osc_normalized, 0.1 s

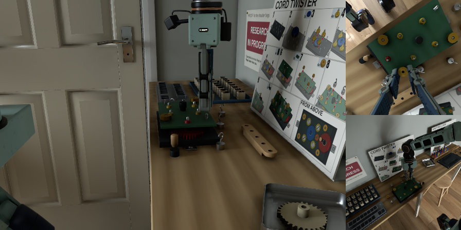R 522 47 86, 0 1 -100, 30 96 1, 22. Base. Camera 401 -610 261, 7 95 -30, 100 -8 -2

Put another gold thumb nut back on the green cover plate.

[0.003, -0.001, -0.016, 0.000, 0.000, 0.000, 1.00, 0.000, 0.000, 0.000]
